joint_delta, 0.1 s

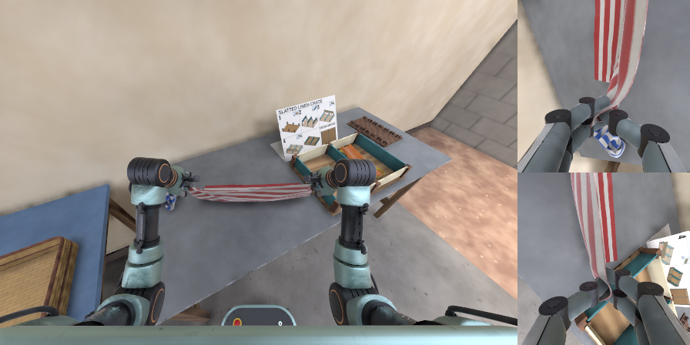R joints 12 -1 123 6 -105 1, 529 -204 219, 50 12 -86, 86 0 50, 0, tips 0 -3 145, 12 4 148, -12 0 146. L joints 13 9 123 8 -105 5, 530 265 219, 50 0 -87, -87 0 -50, 0, tips 0 2 143, 12 -1 146, -12 -1 146. Torso joints 754. Base. Head 0 48. Camera 130 0 735, 67 0 -74, 0 -100 0

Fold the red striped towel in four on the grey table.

R463518527529491515500t500529480i500473484m500478487 L457506533504495508500t500476483i500522486m500522487 B500500500
